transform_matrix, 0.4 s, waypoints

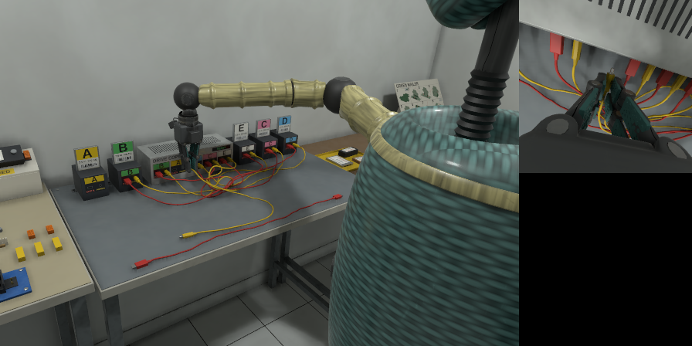R 794 -417 76, -1 0 -100, -49 -87 0, 11. Base. Camera 113 577 598, 36 -84 -41, -91 -42 6
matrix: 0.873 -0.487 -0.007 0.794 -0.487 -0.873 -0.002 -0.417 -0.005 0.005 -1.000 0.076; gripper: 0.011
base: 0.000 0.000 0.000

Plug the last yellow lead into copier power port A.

matrix: 0.871 -0.491 0.001 0.806 -0.491 -0.871 -0.004 -0.427 0.003 0.003 -1.000 0.053; gripper: 0.000
